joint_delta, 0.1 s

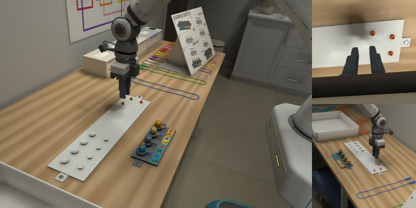R joints 5 46 92 0 42 0, 647 -53 67, -1 0 -100, -8 -100 0, 20. Torso joints 439. Base. Camera 375 597 464, 20 -83 -52, -95 -29 10

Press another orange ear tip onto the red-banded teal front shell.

R517533464497501486500 B500500500
